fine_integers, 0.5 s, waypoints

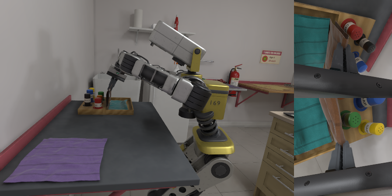R 538 -315 150, 37 18 -91, 89 22 40, 3. L 489 -123 150, 39 10 -91, 89 23 41, 3. Base. Camera 182 867 363, 8 -97 -25, -99 -10 6
53798,-31464,14958,17647,23040,5635,270,48878,-12274,14994,17455,22472,4726,285,0,0,0

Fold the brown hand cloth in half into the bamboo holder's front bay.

52171,-31873,13595,17361,22819,6054,577,47343,-12693,13642,17299,22219,5221,554,0,5,2
